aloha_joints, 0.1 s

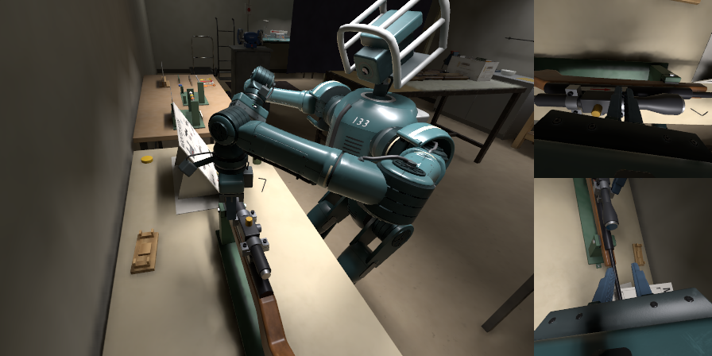R joints 87 46 -62 125 -103 73 -20, 448 -64 297, 51 51 -69, 81 -2 59, 30. L joints 106 34 -94 81 -77 97 36, 523 183 235, 0 0 -100, -19 -98 0, 6. Torso joints 332. Base. Camera 622 625 629, -31 -77 -55, -94 33 7
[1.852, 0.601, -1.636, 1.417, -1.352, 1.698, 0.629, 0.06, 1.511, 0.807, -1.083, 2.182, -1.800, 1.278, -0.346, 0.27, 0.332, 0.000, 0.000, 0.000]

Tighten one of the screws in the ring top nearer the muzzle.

[1.839, 0.601, -1.615, 1.425, -1.363, 1.708, 0.226, 0.00, 1.510, 0.807, -1.084, 2.183, -1.801, 1.278, -0.345, 0.27, 0.333, 0.000, 0.000, 0.000]
